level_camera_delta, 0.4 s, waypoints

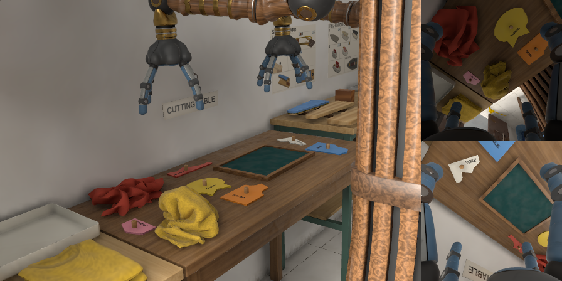R 263 249 1693, 0 100 0, -67 1 -75, 195, tips 0 -110 179, 109 0 179, 0 109 179, -109 0 179. L -126 222 1280, 0 100 0, 67 -1 75, 195, tips 0 110 179, 110 0 179, 0 -110 179, -110 0 179. Base. Camera 514, -2 26 97, 100 6 0

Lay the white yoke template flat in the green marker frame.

R506508511499500501500t500500500m500500500 L506502512499500501500 B498502505
